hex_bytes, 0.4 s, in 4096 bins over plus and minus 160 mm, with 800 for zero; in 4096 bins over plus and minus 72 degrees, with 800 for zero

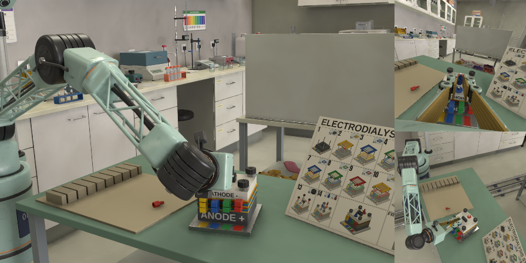R 53 384 1160, 24 30 92, 97 0 -26, 16. Base. Camera 1397, -1 23 97, 100 3 0

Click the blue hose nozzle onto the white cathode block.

7C880280F800800800FFF800800800
